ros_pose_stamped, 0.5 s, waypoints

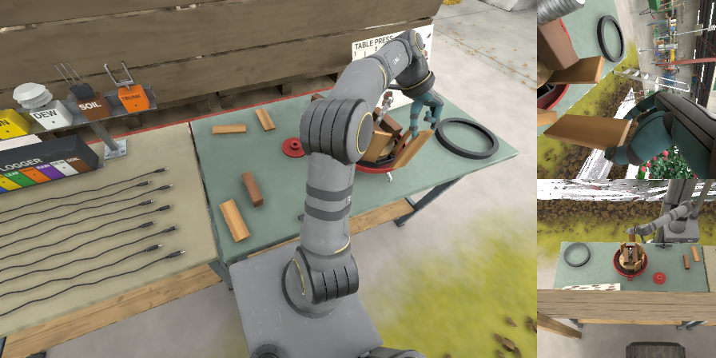R 267 -393 246, -55 9 -83, -10 -99 -4, 28, tips 13 12 105, 13 68 105, 5 38 53. Base. Camera 7 133 638, 54 -20 -82, -34 -94 0
pose: {position: {x: 0.2671, y: -0.3934, z: 0.2464}, orientation: {x: -0.956, y: 0.041, z: 0.289, w: 0.034}}
gripper: {position: 0.0280}
thumb: {thumb_x: 0.0128, thumb_y: 0.0122, thumb_z: 0.1046}
index: {index_x: 0.0133, index_y: 0.0678, index_z: 0.1054}
middle: {middle_x: 0.0053, middle_y: 0.0378, middle_z: 0.0531}
base: {forward: 0.0000, left: 0.0000, turn_left: 0.000}

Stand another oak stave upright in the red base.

pose: {position: {x: 0.3159, y: -0.4094, z: 0.2295}, orientation: {x: -0.961, y: -0.023, z: 0.274, w: 0.020}}
gripper: {position: 0.0131}
thumb: {thumb_x: 0.0135, thumb_y: 0.0233, thumb_z: 0.1033}
index: {index_x: 0.0141, index_y: 0.0560, index_z: 0.1042}
middle: {middle_x: 0.0053, middle_y: 0.0378, middle_z: 0.0535}
base: {forward: 0.0000, left: -0.0001, turn_left: 0.000}
